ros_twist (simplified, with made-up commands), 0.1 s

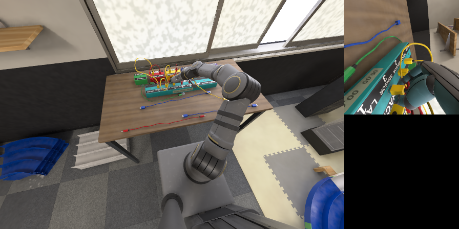R 596 -1 66, 52 1 -85, 4 100 4, 6, tips 5 28 103, 13 55 106, 5 38 53. Base. Camera 7 143 625, 52 -11 -85, -21 -98 0

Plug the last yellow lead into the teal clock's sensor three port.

twist: {linear: {x: 0.000, y: 0.000, z: 0.000}, angular: {x: 0.00, y: 0.00, z: 0.00}}
gripper: {position: 0.013}
thumb: {thumb_x: 0.030, thumb_y: -0.005, thumb_z: 0.010}
index: {index_x: 0.000, index_y: 0.000, index_z: 0.000}
middle: {middle_x: 0.000, middle_y: -0.020, middle_z: 0.010}
cmd_vel: {linear: {x: 0.000, y: 0.000}, angular: {z: 0.00}}
